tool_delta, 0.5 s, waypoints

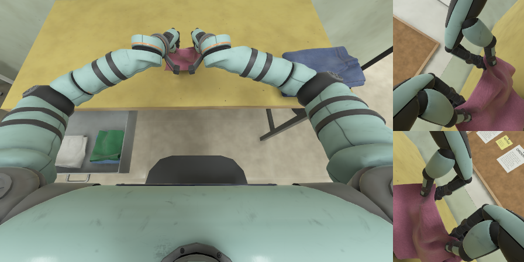R 6 383 467, 0 88 47, -39 -43 82, 0, tips 14 29 104, 18 41 105, 3 42 106. L -81 383 467, 0 88 47, -39 43 -81, 3, tips 12 -29 106, 18 -46 107, 2 -45 105. Base. Head 0 63. Camera 1322, 0 95 32, 100 0 0

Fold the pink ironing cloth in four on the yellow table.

R519453503502501500500t503535481i495476486m502487492 L520546503499501500497t506461478i497528485m502511494 B500500500 E500499
